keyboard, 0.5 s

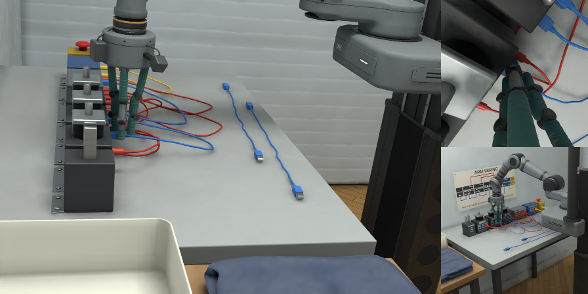R -151 440 1143, -2 100 -1, -1 1 100, 20. Base. Camera 495, 4 37 93, 99 -10 0

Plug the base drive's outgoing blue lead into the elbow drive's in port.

> a12 r1 s2 j1 x4
